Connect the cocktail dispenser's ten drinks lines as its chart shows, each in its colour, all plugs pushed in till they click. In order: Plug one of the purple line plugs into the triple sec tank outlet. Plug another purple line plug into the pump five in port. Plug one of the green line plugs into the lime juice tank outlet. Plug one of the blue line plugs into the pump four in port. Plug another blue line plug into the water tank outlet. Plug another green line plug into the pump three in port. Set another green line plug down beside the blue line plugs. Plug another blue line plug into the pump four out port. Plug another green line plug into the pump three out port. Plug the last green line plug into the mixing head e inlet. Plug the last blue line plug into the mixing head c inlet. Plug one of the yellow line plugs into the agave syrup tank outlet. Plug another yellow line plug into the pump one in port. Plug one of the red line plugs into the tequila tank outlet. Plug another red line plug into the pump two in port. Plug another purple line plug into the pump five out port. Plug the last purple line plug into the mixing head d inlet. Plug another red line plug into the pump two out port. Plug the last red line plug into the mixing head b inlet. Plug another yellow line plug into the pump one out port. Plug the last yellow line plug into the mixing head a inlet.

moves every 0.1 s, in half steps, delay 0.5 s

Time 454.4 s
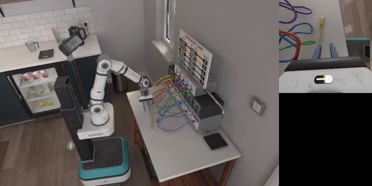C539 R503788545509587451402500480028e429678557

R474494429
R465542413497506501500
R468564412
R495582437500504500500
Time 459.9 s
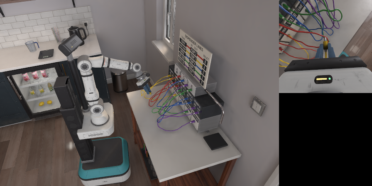C539 R511748554543586473448500415015e397673549

R590476584501450498500
R588478583501450498500
R587480582501452498500
R582490570501460498500
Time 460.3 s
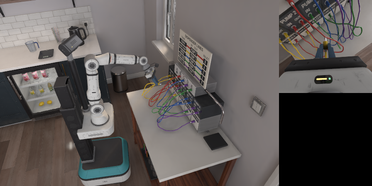C539 R528738569549586488478499402015e409674552

R572504548501476498500
R552510525501490498500
R527508509
R509504501
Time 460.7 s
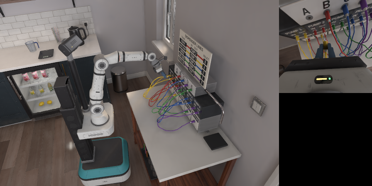C539 R546732586550586505512499401015e424677557

R501500498
R500500500
hold
hold
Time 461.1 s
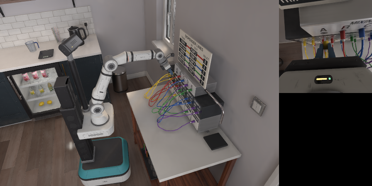C539 R559733595549586513527499404015e439682561

hold
hold
R504496505
R508492507
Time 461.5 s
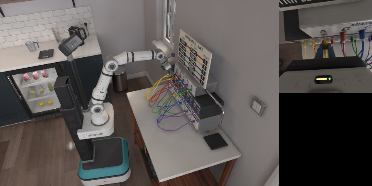C539 R559733595550586513527499404015e440683561

R511494509
R513500505
R514504504
R516504505
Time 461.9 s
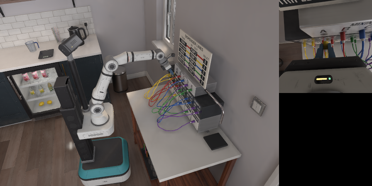C539 R559733595550586513527499404015e440683561

R516502505
R524502507
R526500508
R527500509
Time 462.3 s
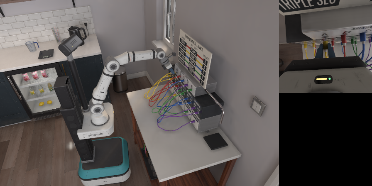C539 R561733596550586513527499404015e443684562

R527502509
R517502507
R509502505
R501500503
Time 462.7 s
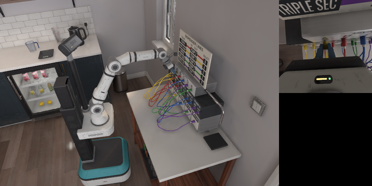C539 R564733597549586513527499404015e446686563

R499500502
R499500502
hold
hold
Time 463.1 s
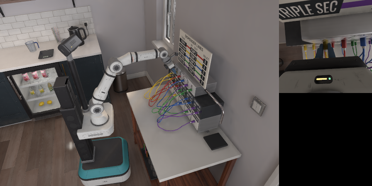C539 R565733597548587513527499404015e448688564

R499500502502498501540
R499500502502498501540
R499500502500500500540
R499500502500500500540
R500500500500500500535
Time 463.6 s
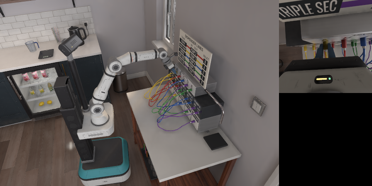C539 R565733597550586513527499404015e446686563

hold
hold
hold
hold
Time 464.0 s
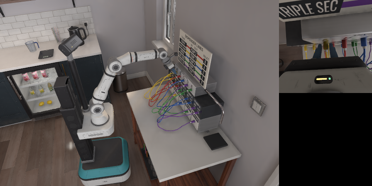C539 R565733597549586514527500404030e447686563

hold
R492484498
R481458493
R459440488
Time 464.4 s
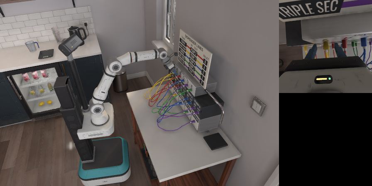C539 R565733597549586514527500404060e447686563

R435442481501500498500
R415458474
R403474472502500497500
R400486470500500496500
R398490469500500496500
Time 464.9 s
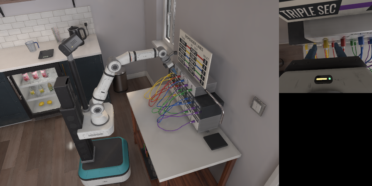C539 R563728596549586514527500404060e445686563

R400490470502500497500
R401490471502500497500
R411492474502498497500
R425492478
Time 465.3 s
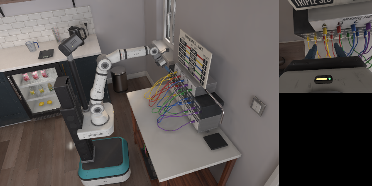C539 R546721592551585515527500404060e429678558

R452496484500500500500
R476498493
R494500499500500500500
hold
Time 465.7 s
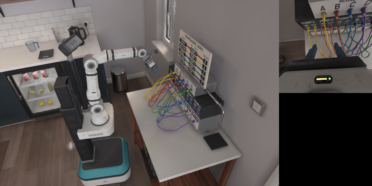C539 R526719586554582516527500404060e407674552

hold
hold
hold
hold
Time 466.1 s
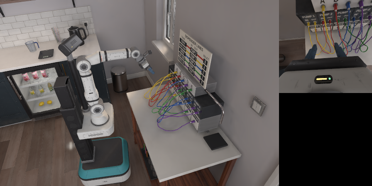C539 R517718583555582516528500404060e395673548

hold
hold
hold
hold
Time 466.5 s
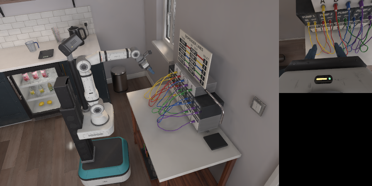C539 R517718583555582516528500404060e395673548

hold
hold
hold
hold
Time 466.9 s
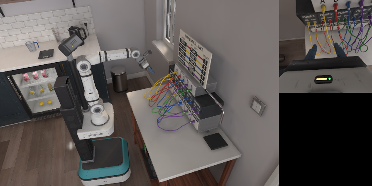C539 R517718583555582516528500404060e395673548

done
